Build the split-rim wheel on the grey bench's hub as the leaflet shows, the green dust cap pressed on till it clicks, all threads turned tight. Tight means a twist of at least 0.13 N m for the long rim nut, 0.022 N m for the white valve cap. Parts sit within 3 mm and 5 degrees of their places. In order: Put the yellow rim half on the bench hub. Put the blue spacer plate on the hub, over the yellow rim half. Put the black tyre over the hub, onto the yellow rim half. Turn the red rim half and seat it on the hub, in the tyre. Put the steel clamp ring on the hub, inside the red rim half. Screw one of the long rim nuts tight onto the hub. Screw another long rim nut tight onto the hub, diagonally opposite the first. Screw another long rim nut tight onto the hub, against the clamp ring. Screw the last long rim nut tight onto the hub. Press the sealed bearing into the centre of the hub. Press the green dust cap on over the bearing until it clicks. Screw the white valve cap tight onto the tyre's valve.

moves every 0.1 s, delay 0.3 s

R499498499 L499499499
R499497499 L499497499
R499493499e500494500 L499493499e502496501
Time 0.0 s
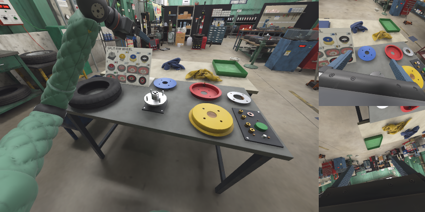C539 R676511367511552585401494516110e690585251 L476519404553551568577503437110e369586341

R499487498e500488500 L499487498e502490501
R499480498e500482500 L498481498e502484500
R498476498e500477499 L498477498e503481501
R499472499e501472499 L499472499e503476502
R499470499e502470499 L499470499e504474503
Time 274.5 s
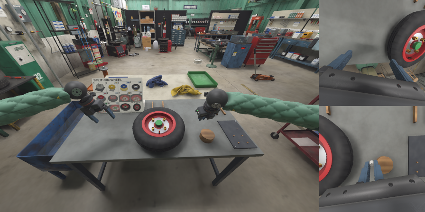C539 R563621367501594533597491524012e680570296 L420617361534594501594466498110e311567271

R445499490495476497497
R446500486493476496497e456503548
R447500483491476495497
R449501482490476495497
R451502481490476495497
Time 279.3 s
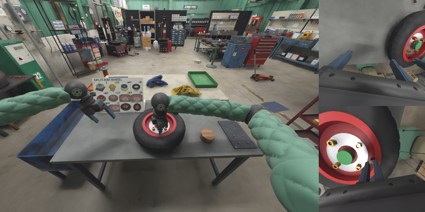C539 R501630350499600500526500403012e626596345 L420617360534594501594466498110e313566271

R503500498500561499500
R503500498499560499500
R503500498499560499500
R503500498500560499500
R503500498500560499500
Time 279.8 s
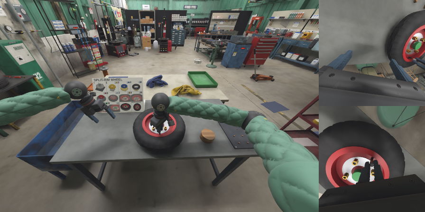C539 R501630350499600501430500429012e624604343 L420617360534594501594466498110e312566271

R503500498500559500500
R503500498500560500500
R503500498499560500500
R502500498499560500500
R502500498499559499510
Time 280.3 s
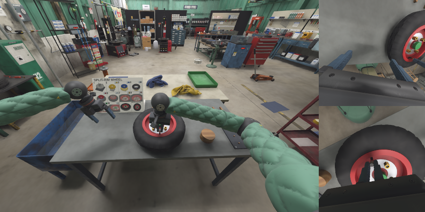C539 R501630350500600500403499524012e621614340 L420617360534594501594466498110e312566271

R502500498500544499509
R502500498500521500500
R502499499500506500500
R501499499500500500500
R500499499500483500500
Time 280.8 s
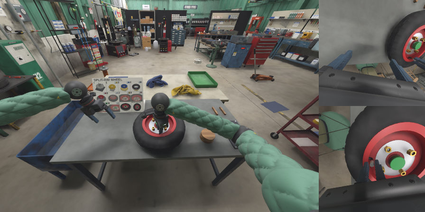C539 R501631350500600500465500594021e616625335 L420617360534594501594466498110e312566271

R500498499500460500500
R501498500500445500500
R501498499500439500500
R501499499500439500500
R501498499500439500500
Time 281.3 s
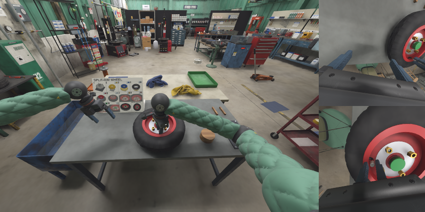C539 R501631350500600500447500585021e617623336 L420617360534594501594466498110e312566271

R501498499500440500500
R501498499500439500500
R501499499500439500500
R501499499500441501500
R501499499499442501500
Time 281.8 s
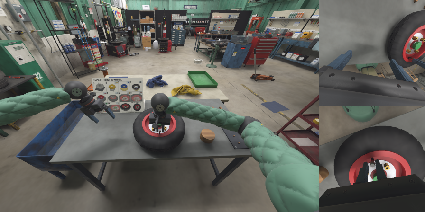C539 R501631350501600500400501494021e621611341 L420617360534594501594466498110e312566271

R501499499499443500500
R501498499500442500500
R501499499500443500500
R501498499500443500500
R501499499500443500500
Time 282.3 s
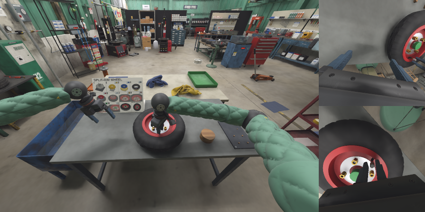C539 R501631350500600500455500411021e624601344 L420617360534594501594466498110e312566271

R501498499500442501500
R501499499500441501500
R501498499500442500500
R501499499500442500500
R501498499500442500500
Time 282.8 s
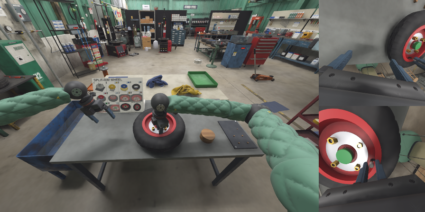C539 R501631350500600500553500415021e626593346 L420617360534594501594466498110e312566271

R501499499500441500500
R501499499500441500500
R501498499500442500500
R501499499500443500500
R501498499500442500500
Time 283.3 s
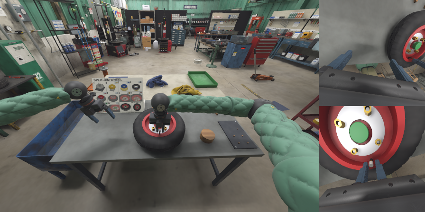C539 R501631350500600500600500500021e627586348 L420617360534594501594466498110e312566271

R501499499500444500495
R501499499500462500500
R501499499500483500500
R501499499500496500495
hold
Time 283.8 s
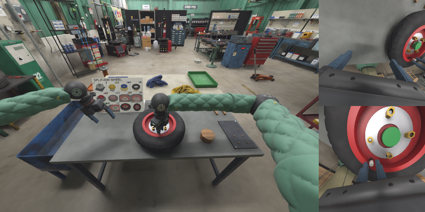C539 R501631350500600500552500585021e627580349 L420617360534594501594466498110e312566271

R501499499500500500497
hold
R501499499500501500497
R501499499500501500497
R501499499500500500497
R501499499500500500497
R501499499500500500497
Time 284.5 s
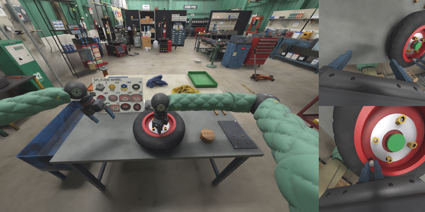C539 R501631350500600500539500592012e627580349 L420617360534594501594466498110e312566271

R501499499500501500497
R501499499500518500497
R501499499501540500497e498506500
R501499500501555500497
R501499500500557500505
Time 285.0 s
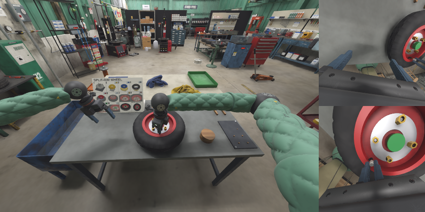C539 R501631350500600500539500592012e627580349 L420617360534594501594466498110e312566271

R501499500500559501500
R502499501501558500500
R502499501501557500500
R502499501500559500500
R503499501501559500500
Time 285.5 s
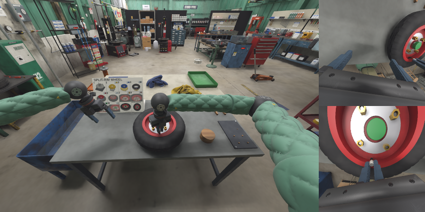C539 R501631350500600499596500530012e627584348 L420617360534594501594466498110e312566271

R503498501501559499500
R504498501500558499500
R504498500500558499500
R504498500501558499500
R504498500501559499500
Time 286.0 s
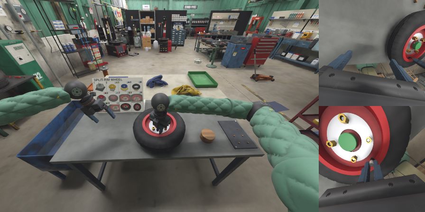C539 R501631350499600500575500434012e626591347 L420617360534594501594466499110e313566271

R504498499500558499500
R504499499500559499500
R504499498500558499500
R504499498500560499500e495515496
R504499498499559500500
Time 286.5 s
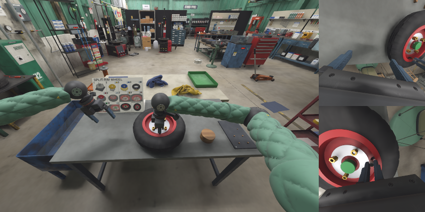C539 R501631350499600500483500401012e625599344 L421617360534594501594466498110e313566271

R504499498499560500500
R503499498499562499500
R503499498499562499500
R503499498500560499500
R503499498500562499500
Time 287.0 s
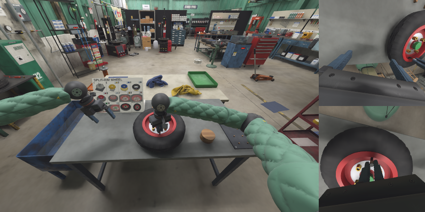C539 R501631350499600500407499464012e624608341 L421617360534594501594466498110e313566270

R502499498499560499500
R502499498499561500500
R502499498500556500510
R502499498500538500509
hold
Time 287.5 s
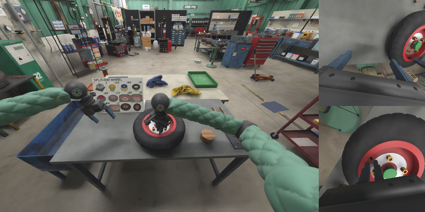C539 R501631350500600500425500566012e619618338 L420617360534594501594466498110e312566271

hold
R500498499500496500500
R500498499500476500500
R501498499500454500500
R502499499500441500500
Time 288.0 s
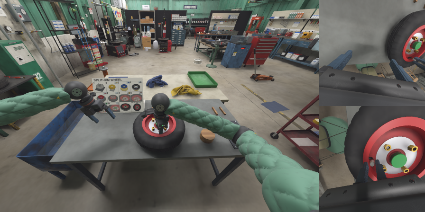C539 R502631350500600500469500595021e616625336 L420617360534594501594466498110e312566271

R501499499500439500500
R501498499500439501500
R501498499500440501500
R501499499500439500500
R500499499500439500500
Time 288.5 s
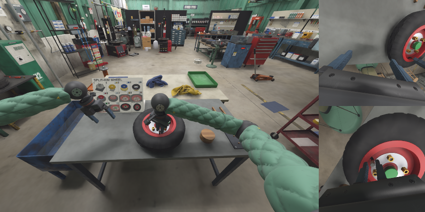C539 R501631350501600500413501549021e620616339 L420617360534594501594466498110e312566271

R501498499500439500500
R501498499500441501500
R501498499500443501500
R501499499500443500500
R501499499500442500500
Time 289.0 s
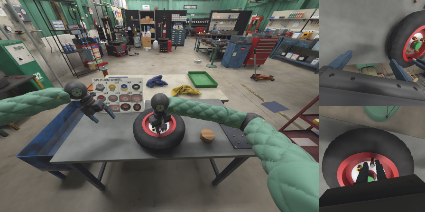C539 R501631350501600500415500447021e623605343 L420617360534594501594466498110e312566271

R501498500500442500500
R501499499500442500500
R501498499500442500500
R501499499500442500500
R501498499500442500500
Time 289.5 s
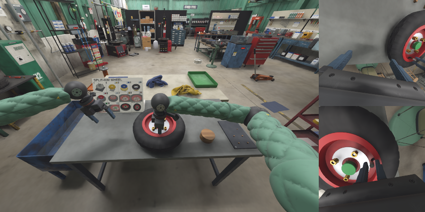C539 R501631350500600500500500400021e625597345 L420617360534594501594466498110e312566271

R501499499499443500500
R501498499500443500500
R501499499500442500500
R501499499500441500500
R501498499500441500500
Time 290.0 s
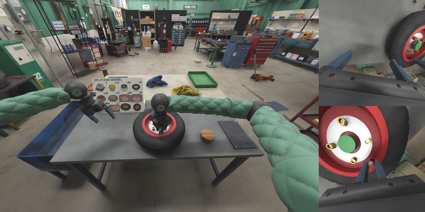C539 R501631350500600500586500448021e626589347 L420617360534594501594466498110e312566271

R501499499500443500500
R501499499500442500500
R501499499499443500500
R501498499500448500495
R501498499500467500500
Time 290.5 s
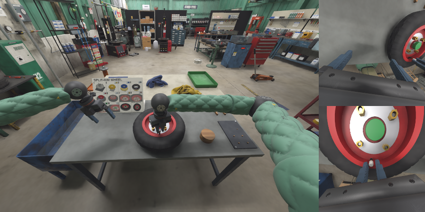C539 R501631350500600501588500547021e627583348 L420617360534594501594466498110e312566271

hold
R500499499500498500495
hold
R501499499500501500497
hold
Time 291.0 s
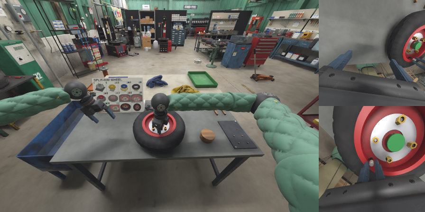C539 R501631350500600500538500593016e627579349 L420617360534594501594466498110e312566271

R501499499500500500497
R501499499500500500497
R501499499500500500497
R501499499500500501497
R501499499500500501497
R501499499500500500497
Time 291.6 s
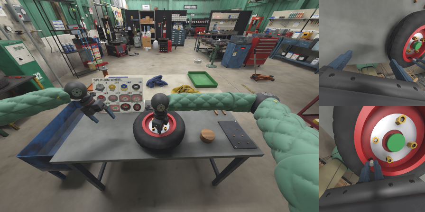C539 R501631350501600500538500592012e627579349 L420617360534594501594466498110e312566271

R501499499500505500497
R501499499500525500497
R501499499500545500497
R501499500500556500497
R501499500500558500505
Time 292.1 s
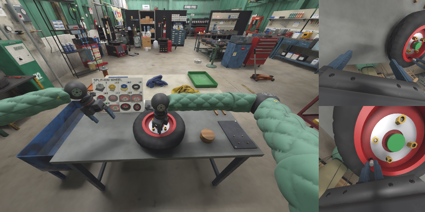C539 R501631350500600500540500592012e627579349 L420617360534594501594466498110e312566271

R501499500501558500500e497511499
R502499501501559500500
R502499501500558500500
R503499501500557500500
R503499501501559499500
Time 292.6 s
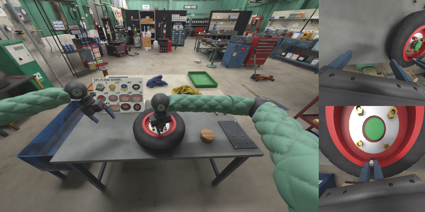C539 R501631350500600500597500524012e627585348 L420617360534594501594466498110e312566271

R503499501501558499500
R504499500500559499500
R504499500500558499500
R504499500500559499500
R504499499500559499500
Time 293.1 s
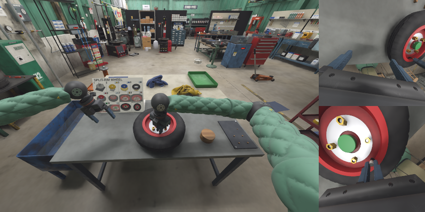C539 R501631350500600500571500430012e626592347 L420617360534594501594466498110e313566271

R504499499500559499500
R504499499500558499500
R504499498500558499500
R504499498500557499500e495514497
R504499498500558499500
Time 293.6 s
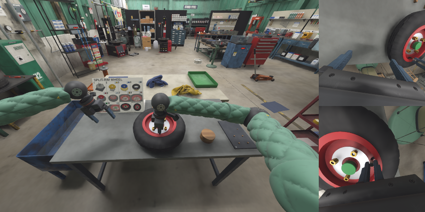C539 R501631350499600500477500403012e625599344 L421617360534594501594466498110e313566271

R503499498499559499500
R503499498499559499500
R503499498500561499500
R503499498500560499500
R503499498500562500500
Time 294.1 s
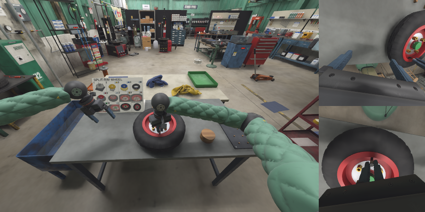C539 R501631350499600500405500469012e623607342 L420617360534594501594466498110e312566271

R502499498499562500500
R502498498499561500500
R502498498499554500510
R502498498500533500509
hold
